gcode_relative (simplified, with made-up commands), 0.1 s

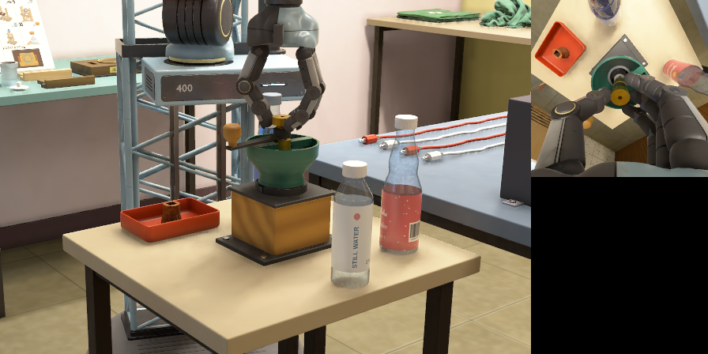R 699 -1 1034, 1 0 -100, 42 91 1, 28, tips 0 -25 175, 30 16 176, 0 26 178, -30 16 176. Camera 2004 -419 1318, -92 28 -27, 28 96 1

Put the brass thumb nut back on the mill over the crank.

G91 G1 X-0.2 Y0.5 Z-0.4 A-0.1 B0.0 C7.7 S28.8
